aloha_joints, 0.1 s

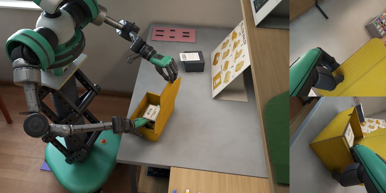R joints 35 45 -54 92 82 -40 -79, 504 -119 825, 47 7 -88, -4 100 6, 5, tips 15 39 124, 21 59 125, 4 59 125, -13 60 121, -28 59 109. L joints 48 31 -50 114 7 -64 48, 574 33 1079, 53 -12 -84, -81 21 -54, 0, tips 16 -39 124, 20 -54 125, 4 -51 124, -13 -49 122, -28 -51 109. Torso joints 322. Base. Camera 868 -988 2000, -28 66 -70, 93 38 -1
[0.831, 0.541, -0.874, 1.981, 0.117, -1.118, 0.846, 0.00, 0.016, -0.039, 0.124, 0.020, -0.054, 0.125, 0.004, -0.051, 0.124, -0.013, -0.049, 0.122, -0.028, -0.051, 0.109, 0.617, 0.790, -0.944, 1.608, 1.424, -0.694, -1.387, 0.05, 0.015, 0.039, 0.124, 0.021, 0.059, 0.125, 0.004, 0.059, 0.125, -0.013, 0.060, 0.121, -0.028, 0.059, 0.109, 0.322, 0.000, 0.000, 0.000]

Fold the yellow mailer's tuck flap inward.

[0.808, 0.552, -0.874, 2.001, 0.075, -1.095, 0.865, 0.00, 0.019, -0.067, 0.110, 0.020, -0.037, 0.118, 0.005, -0.046, 0.121, -0.013, -0.049, 0.122, -0.027, -0.050, 0.109, 0.615, 0.790, -0.943, 1.608, 1.424, -0.691, -1.386, 0.00, 0.019, 0.066, 0.111, 0.020, 0.045, 0.119, 0.004, 0.049, 0.121, -0.012, 0.057, 0.120, -0.027, 0.057, 0.109, 0.322, 0.000, 0.000, 0.000]
